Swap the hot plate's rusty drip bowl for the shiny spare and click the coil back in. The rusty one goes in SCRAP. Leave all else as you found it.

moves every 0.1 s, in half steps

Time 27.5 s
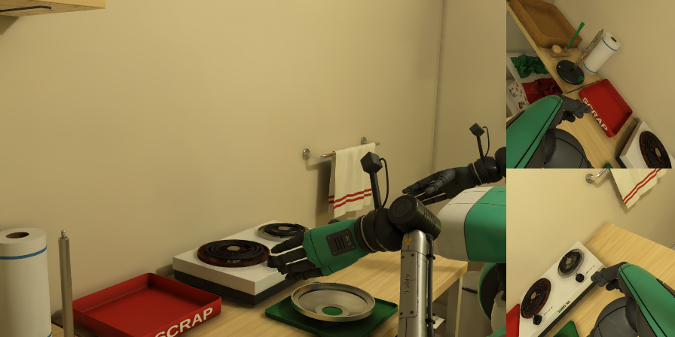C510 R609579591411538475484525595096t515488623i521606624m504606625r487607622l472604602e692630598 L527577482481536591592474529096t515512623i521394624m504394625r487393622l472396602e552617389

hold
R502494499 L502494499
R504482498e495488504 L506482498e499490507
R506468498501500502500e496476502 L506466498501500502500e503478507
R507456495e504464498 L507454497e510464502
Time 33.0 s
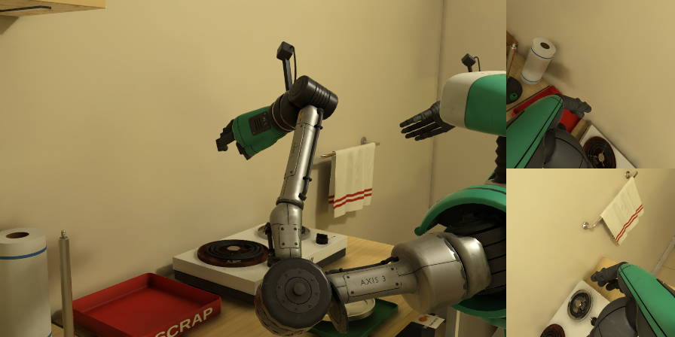C510 R607537609407538496506525597096t515488623i521606624m504606625r487607622l472604602e692587594 L502535522502536593596474507096t515512623i523394624m506394625r490460568l478462565e516580429

Ll501500495
Lr500500499l501500498
Ri501500500r500495501 Ll501500498
Rm501500500r500472499l501485506 Ll500499497
Ri502500500m502500500r501440477l505454502 Ll500500498
Rr502441452l507436478 Ll500500499
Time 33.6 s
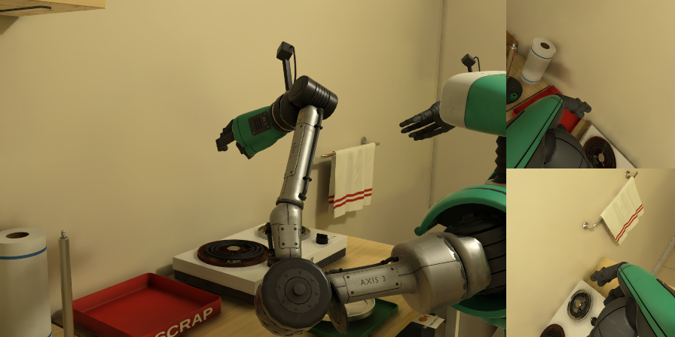C510 R607537610407538496506525597096t515488623i523605624m505606625r485560612l473573609e692587594 L502535522502536593596474507096t515512623i523394624m506394625r490460566l479461560e516580429

Rr504465447l506452454
Rr502491466l504479458
Rl501499476
Rr500500497
R496500500502496499500t500504501i501493501m500496500l501501497 L499502503498500501500t500496501i501507501m500504500
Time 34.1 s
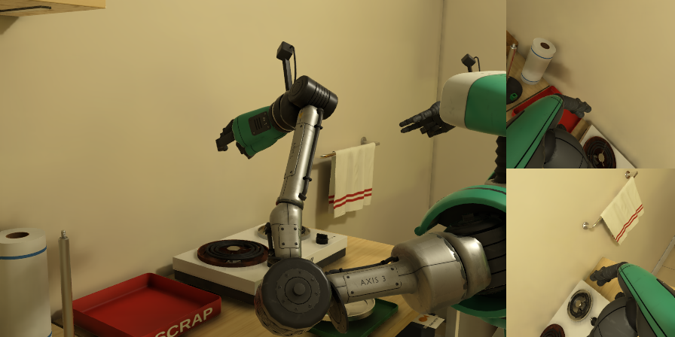C510 R607537610407538496506525597096t515488623i523606624m506606625r490540567l478539561e692587594 L502535522502536593596474507096t515512623i523394624m506394625r490460566l479461560e516580429

R484504504504488498500t500510501i501487501m500490500 L498510512493502505500t500490501i501513501m500510500
R471512508508478499500t500511501i500486501m500488500 L498520525489506511500t500489501i500514501m500512500
R456520510513468499500t500512500i500488500m500488500 L499528538485510515500t500488500i500512500m500512500
R446524510517460499500t500512500i500489500m500488500 L499536548481512517500t500488500i500511500m500512500
R435530510519452505500t500513500i500489500m500488500 L499542555478512520500t500487500i500511500m500512500
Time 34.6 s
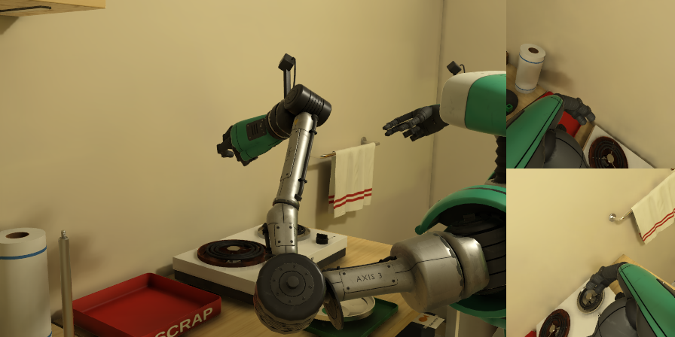C510 R596542611412541475479514597067t515505624i524585626m506589625r490540566l479539560e691590594 L501543531504549587599486503066t515495624i524415626m506412625r490460566l479461560e515580433

R427536507515448511500t500514500i500489500m500488500 L499546559475512524500t500486500i500511500m500512500
R426540505509446516500t500512500i500488500m501488500 L500548561475514524500t500488500i500512500m500512500
R427542503503446523500t500510500i500488500m501488500 L498548562475514524500t500490500i500505500m500512500
R428546504496448528500t500509500i500487500m500488500 L497548560475514524500t500492500i500506500m501505500
R427548507498454527500t500509500i500488500m500488500 L499548559475512524500t500498500i500503500m501504500
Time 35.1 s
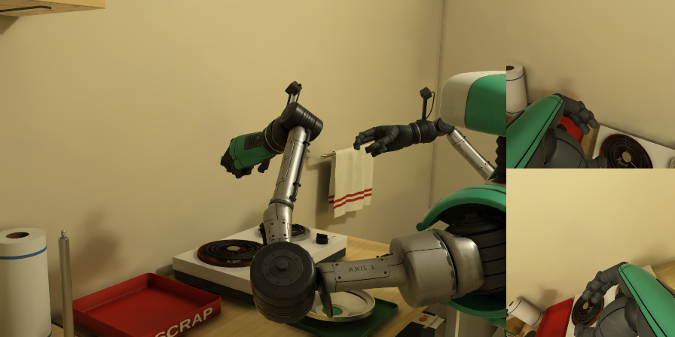C510 R579552610426530440438504578035t515520624i524569626m507572625r490540566l479539560e686597594 L500556546502568574600505492038t515480624i524427626m506427625r490460566l479461560e514580443

R427548507508460525500t500510500i500494500m500489500 L502548560475512524500t500497500m500502500
R426548505523466523500t500510500i500496500m500494500 L500548561475514524500t500494499i500504499m500506499r500500499l500500499
R425546503536474519500t500502499i500497499m500498499 L500546561475514524500t499500500i500500499m500501500r500499500l501500500
R425546502546482515500t502519493i498488496m499490495r500500498l500500498 L500548561475514524500t500501500i500499500
R426546501552488510500t500502500i500499500m500499500r500500499l500500499 L502548560475514524500t500502500e505490543
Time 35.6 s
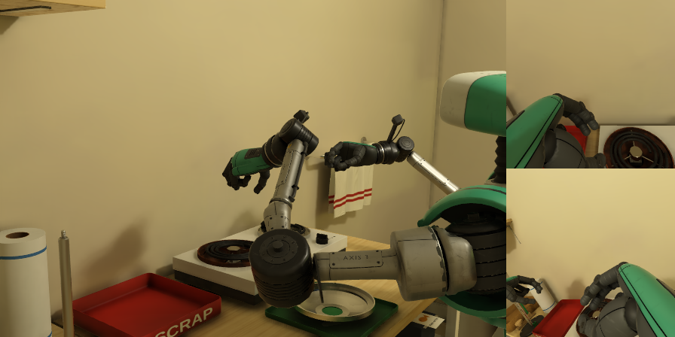C510 R558567611441537428419472552004t516538622i523555624m506558623r490540566l479539559e668604597 L500571563493584553594524474033t515477624i524429625m507430625r490460566l479461560e515579456

R428546500555490507500t501513496i499495498m500494498r500500499l500500499 L502548560477514523500
R429544502555492507500t502522490i498490495m499490495r500500497l500500498 L502548560477514523500
R429546502554492505500t499495502i500503501m500502501r500500501l500500501 L502550560475512524500
R430548504555494503500i501507502 L502550560475512524500
R432548505554494499500m501508504r500500502 L500550561476514521500
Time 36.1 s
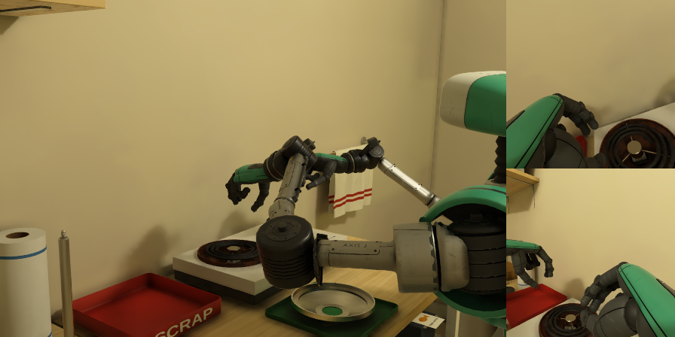C510 R539581613444566450418449524007t515537623i523559625m506559624r490540566l478539560e651605599 L499585579480592533583534456033t515477624i524429625m507429625r490459566l479461560e518577469

R432548505551492498500i501503501 L495550561475514517500
R432550503549492497500 L486548558473512509500
R431552501548492495500 L472546557474508496500
R434548502547492493500 L464540552477506486500
R442542501541492494500 L464532539481504482500
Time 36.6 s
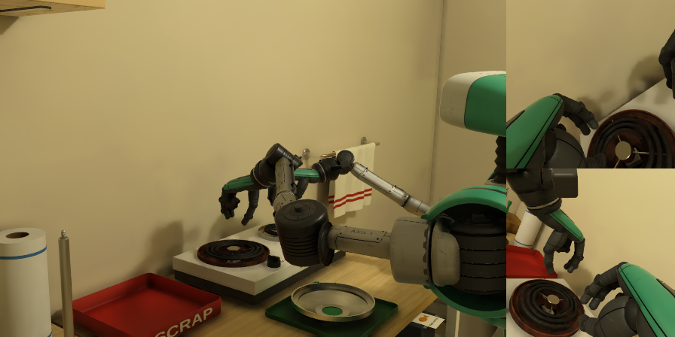C510 R521595615451585479414449494012t515533624i524560625m506561625r490540566l478539560e636602598 L492597593483598512578520441033t515477624i524429625m507429625r490459566l479461560e526575487

R454534498533492495500 L470522526486500482500
R469524498524494496500 L477512516489500485500e538470543
R481514497516498497500 L487506510493500490500e528474530
R492504497508500499500 Le511488511
hold
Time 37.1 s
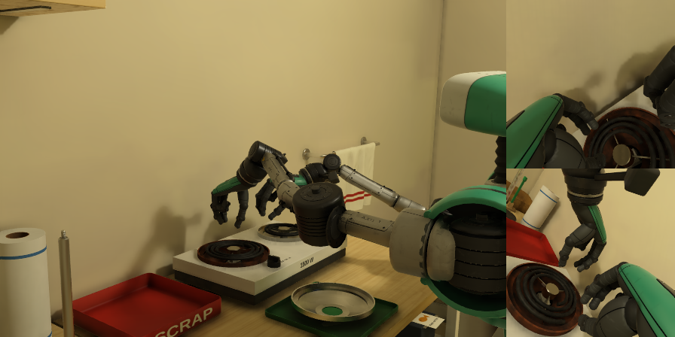C510 R515600615454588491413453483012t515533624i524560625m506561625r490540566l478539560e629600596 L489600596493600504580508440033t515477624i524429625m507429625r490459566l479461560e535569497

R500498500
L498500501
hold
hold
R505514502 L506516499
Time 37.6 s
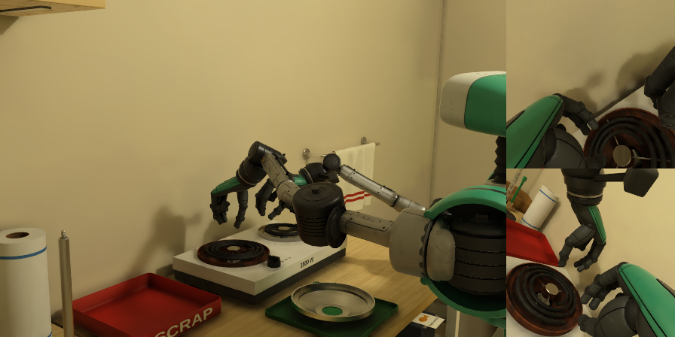C510 R515600615454588491413453483012t515533624i524560625m506561625r490540566l478539560e629600596 L488600596493600505580509440033t515477624i524429625m507429625r490459566l479461560e535569497

R510528504 L510536498502502499500
R516540506 L513552499
R517544508 L512554502502502499500
R517546508 L509548501500502500500
R516544506 L506540499
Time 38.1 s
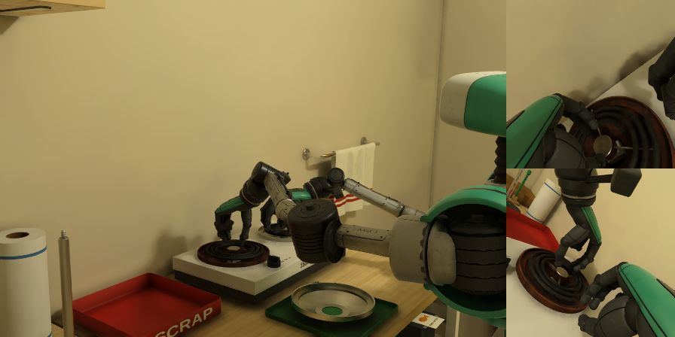C510 R519612617454588491413453483012t515533624i524560625m506561625r490540566l478539560e633605595 L491613596493600506579509439033t515477624i524429625m507429625r490459566l479461560e533576495

R510538504e518512497 L502530499
R505532502501500502500 L500522500
R503526501 L501518502
R500522500 L502518499
R499512498 L502510499
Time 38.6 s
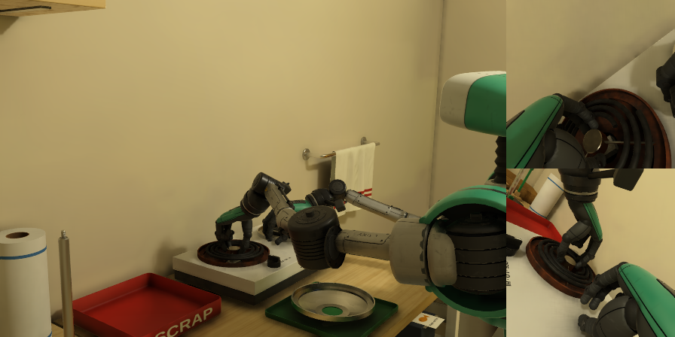C510 R520619618453588491414453483012t515534624i524560625m506561625r490540566l478539560e636608594 L491619596493600506579509439033t515477624i524429625m507429625r490459566l479461560e533579495

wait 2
R500502500
Rt501498501 Lt500498501i500503500
R500504500 L500504500t500496501i500505500
R500508500t501497501 L500506500t500496500i500505500
R500512500 L499508498t500494500i499500500
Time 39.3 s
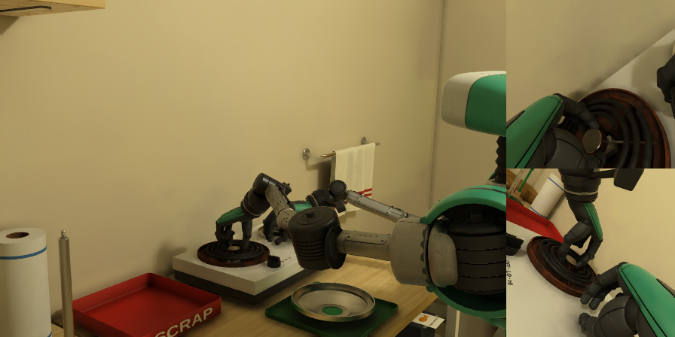C510 R521620617453588491414453483010t515536624i524560625m506561625r490540566l478539560e636608594 L491619596493600506579509439030t515475625i524431626m507429625r490459566l479461560e533580495

R497514499t501496501 Lt501490498i499506499m500505499r500500499
R497516499t501494501 Lt503473490i498516495m499514495r500500497l500500498
R496520500 L498506501t505458479i497525491m499523490l500500497
R496520500t501492502 Lt506455475i496527489m499524489r500500497
R496522500t500489503 Li496527490m499524490r500500497l501500497
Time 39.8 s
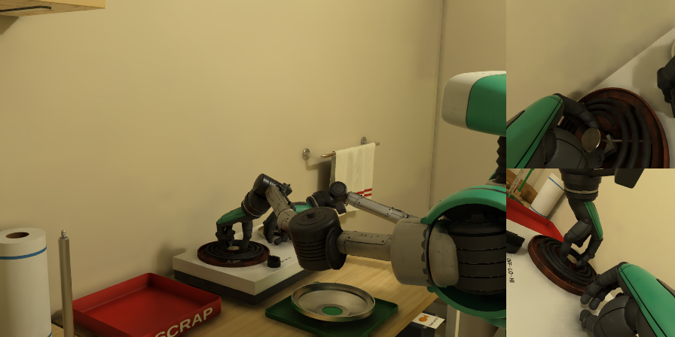C510 R521620618453588491414452483006t516539622i524560625m506561625r490540566l478539560e636609594 L492620596493600506579509439025t515471624i523431625m506430625r490460563l479461557e533580495

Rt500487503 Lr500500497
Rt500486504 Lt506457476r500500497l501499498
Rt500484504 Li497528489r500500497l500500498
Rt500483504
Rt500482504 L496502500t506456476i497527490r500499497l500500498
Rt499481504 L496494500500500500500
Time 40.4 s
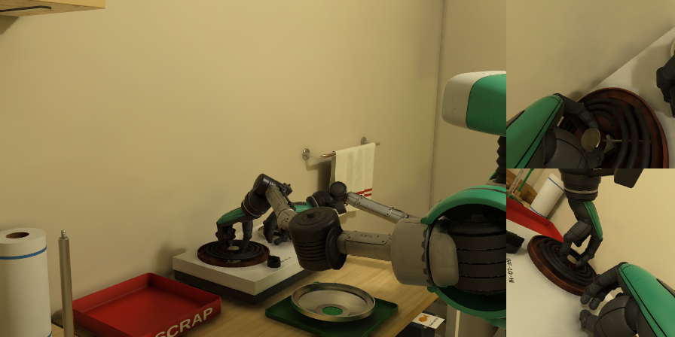C510 R521620618453588491414452483007t516539623i524560625m506561625r490540566l478539560e636609594 L492620596493600506578509439025t515470624i523431626m506430625r491459558l479461553e533580495

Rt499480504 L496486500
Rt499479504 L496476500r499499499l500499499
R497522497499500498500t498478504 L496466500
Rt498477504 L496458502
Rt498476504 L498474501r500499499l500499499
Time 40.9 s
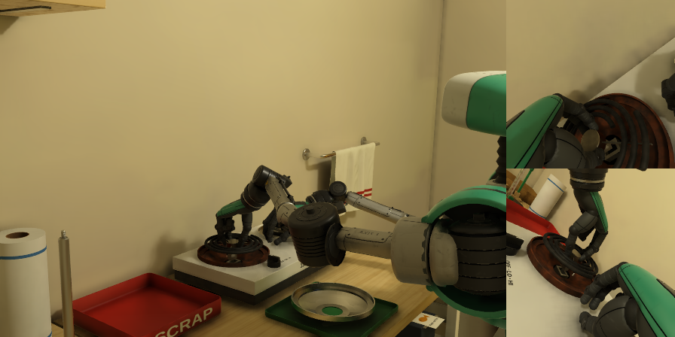C510 R520620617452588491414452483009t515537623i524560625m506561625r490540566l478539560e636609594 L491614595493600506579509439024t516471624i522433625m505430625r490458557l479460552e532578495

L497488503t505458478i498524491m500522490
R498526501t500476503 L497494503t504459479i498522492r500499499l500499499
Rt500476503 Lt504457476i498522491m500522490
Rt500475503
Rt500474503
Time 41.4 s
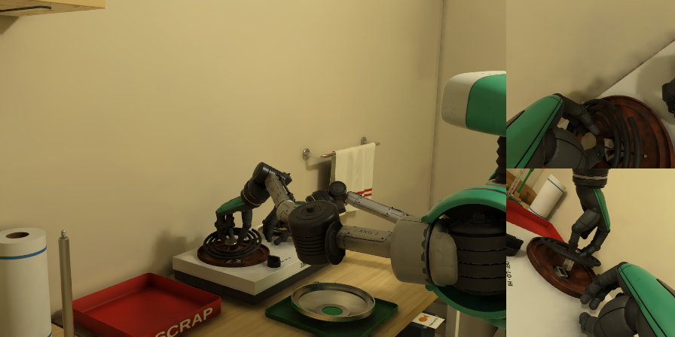C510 R520620617452587491414452483010t515536624i524560625m506561625r490540566l478539560e636609594 L491612596493600506579509439017t518467623i523439624m504431625r490457556l478458551e533577495

L500502504496498500500m501523489
Rt500473503 L501504506490496502500
Rt500473503 L502504510488494503500e529478527
Rt500472503 L499504509489494505500e529474527
L499502509491494504500e531478528
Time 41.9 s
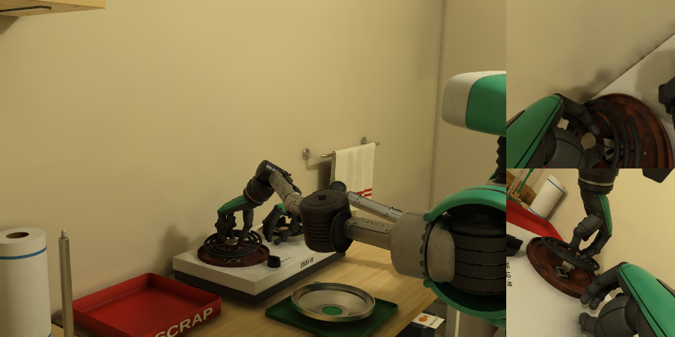C510 R520620617452587491414451483010t515535624i524560625m506561625r490540566l478539560e636609594 L492613596490600498581506442016t519466623i523440624m503430625r490457556l478458551e538573500

Rt500471503 L501502508491494504500e537482532
L501504508488494503500
Rt501471502 L501502508490496502500
L501500506494496502500
L497500503497498503500e545492524
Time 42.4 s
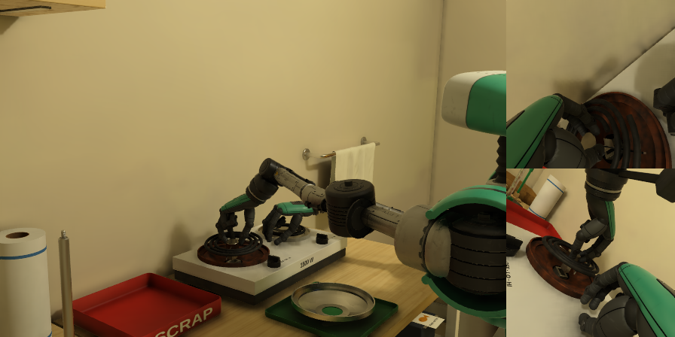C510 R520620617452587491414451483011t515535624i524560625m506561625r490540566l478539560e636609594 L492613597489599490583504445016t519466623i523440624m503430625r490457556l478458551e551569510

L498502501e531496517
L500504500498500501500e515500509
L500500500498500501500e502502504
L501502502498498501500
L501506502t502461478i497517493m502525489
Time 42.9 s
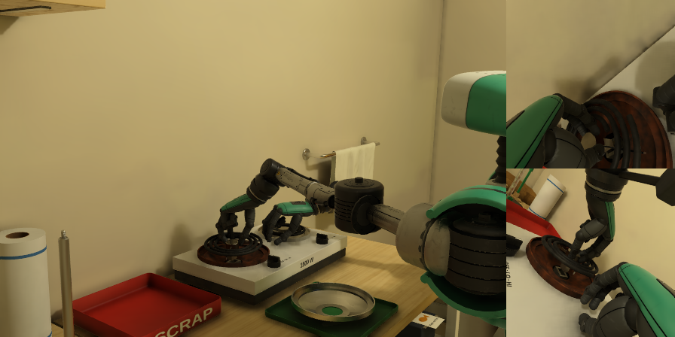C510 R520620617452587491414451483011t515535623i524560625m506561625r490540566l478539560e636609594 L492614597488599489584504446016t519466623i523440624m503430625r490457556l478458551e555568512

Rt501472503 L501512502
L501514502498500501500
L501516502
Rt502472503
hold
